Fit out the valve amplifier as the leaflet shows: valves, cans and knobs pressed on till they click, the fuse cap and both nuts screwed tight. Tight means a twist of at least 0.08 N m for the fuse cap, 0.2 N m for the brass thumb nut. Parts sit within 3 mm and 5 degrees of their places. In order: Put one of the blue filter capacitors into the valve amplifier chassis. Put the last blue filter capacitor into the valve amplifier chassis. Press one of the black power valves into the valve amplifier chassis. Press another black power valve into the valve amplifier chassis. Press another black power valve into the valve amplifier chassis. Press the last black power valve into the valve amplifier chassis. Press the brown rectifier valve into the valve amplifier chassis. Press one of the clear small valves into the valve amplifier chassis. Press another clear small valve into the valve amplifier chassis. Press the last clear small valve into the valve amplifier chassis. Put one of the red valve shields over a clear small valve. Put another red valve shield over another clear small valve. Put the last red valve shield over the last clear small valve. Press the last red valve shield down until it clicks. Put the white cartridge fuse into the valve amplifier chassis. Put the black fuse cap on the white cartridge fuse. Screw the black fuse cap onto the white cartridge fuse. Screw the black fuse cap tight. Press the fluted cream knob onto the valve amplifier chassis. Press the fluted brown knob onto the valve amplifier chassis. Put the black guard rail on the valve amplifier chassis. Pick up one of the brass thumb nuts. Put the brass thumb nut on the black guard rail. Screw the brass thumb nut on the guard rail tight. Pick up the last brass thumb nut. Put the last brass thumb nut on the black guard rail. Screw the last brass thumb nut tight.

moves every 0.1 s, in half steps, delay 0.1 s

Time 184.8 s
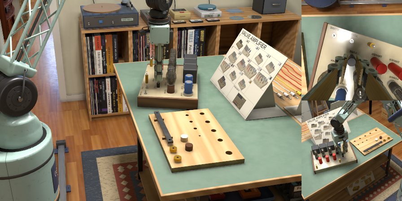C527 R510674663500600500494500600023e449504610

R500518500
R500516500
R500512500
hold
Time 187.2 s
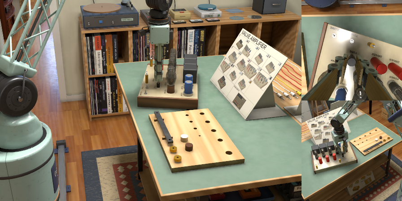C527 R510673663500600500494500600023e448503610

R500518500
R500514500
R500512500
hold
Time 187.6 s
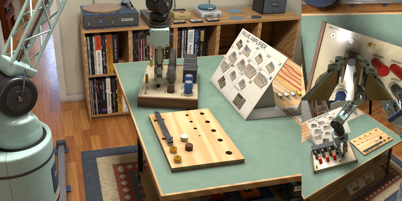C527 R510676663500600500494500600023e450504611

hold
R500502500
R500490500
R500468500
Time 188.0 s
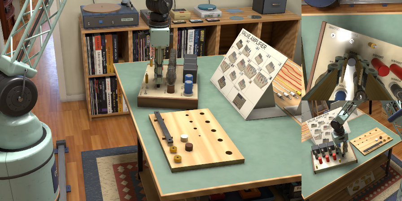C527 R510675663500600500494500600023e449504611

R499450498
R499454498
R500474500
R501496502
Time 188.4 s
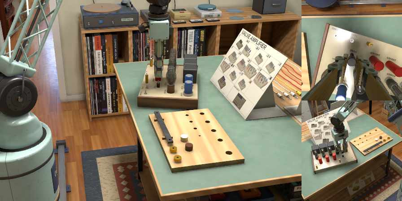C527 R510667663501600500494500600023e445501607

R501510502
R500512500
hold
R500500500
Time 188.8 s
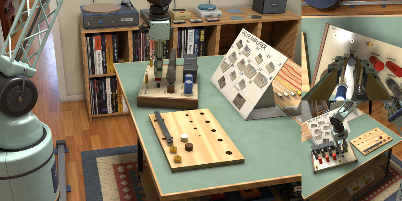C527 R510668663500600500494500600023e446501608

hold
hold
R500508500
R500516500
R500520500
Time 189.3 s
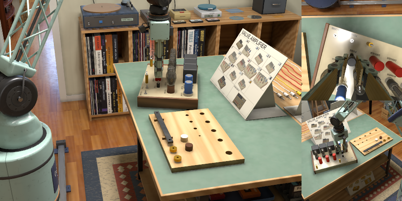C527 R510669663500600500494500600023e446502608

R500520500
R500520500
R500518500
R500516500
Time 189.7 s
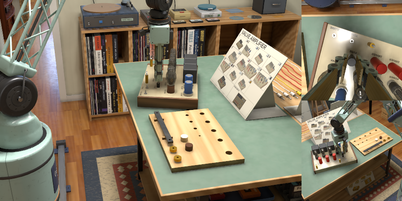C527 R510673663500600500494500600023e448503610

R500516500
R500514500
R500512500
hold
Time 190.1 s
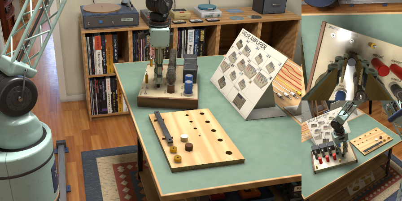C527 R510676663500600500494500600023e450504611

hold
R499502498
R499490498
R500468500
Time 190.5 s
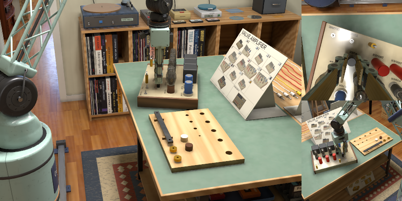C527 R510676663500600500494500600023e450504611

R500450500
R500454500
R500474500
R501496502
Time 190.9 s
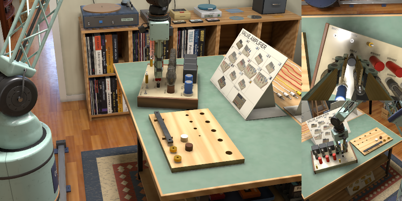C527 R510668663501600500494500600023e446501607

R500512500
hold
R500504500
hold
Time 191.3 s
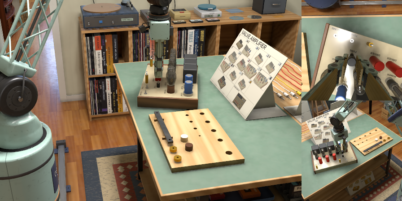C527 R510668663500600500494500600023e446501608

hold
R500508500
R500516500
R500520500
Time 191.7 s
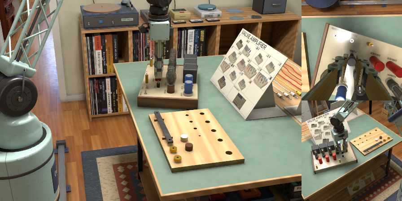C527 R510669663500600500494500600023e446502608

R500520500
R500520500
R500518500
R500516500
